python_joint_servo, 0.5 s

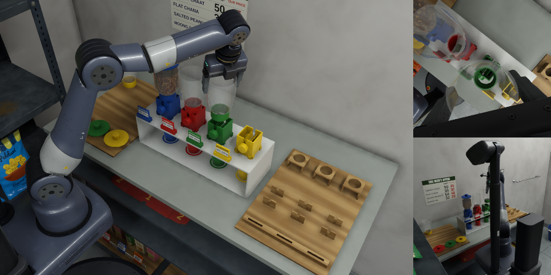R joints 32 36 44 15 100 -85, 538 -236 360, 14 22 -97, 82 -57 -1, 89. Torso joints 541. Base. Camera -262 -751 1053, 59 42 -69, 58 -81 1
arm.servo_j([0.567, 0.635, 0.761, 0.265, 1.738, -1.484])
arm.gripper.move(0.089)
torso.move(0.541)
base.move(0.000, 0.000, 0.000)

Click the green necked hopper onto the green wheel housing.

arm.servo_j([0.535, 0.667, 0.789, 0.258, 1.665, -1.472])
arm.gripper.move(0.076)
